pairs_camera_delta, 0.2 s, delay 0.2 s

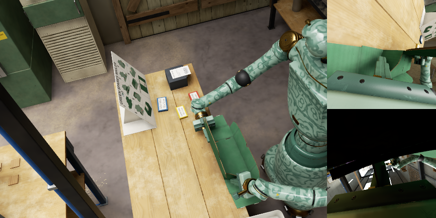R 238 158 1721, 24 84 -49, 96 -29 -3, 3. L 330 340 1575, -37 4 93, -22 -97 -4, 0. Base. Camera 2316, -15 -61 -78

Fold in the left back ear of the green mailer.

R: position x=+0 y=+2 z=+3 rotation rx=+0.3 ry=+0.2 rz=+0.7 grip=-3 | L: position x=+4 y=-37 z=+25 rotation rx=-26.8 ry=+6.0 rz=+0.3 grip=+1 | base forward=+0 left=+0 turn_left=+0.0
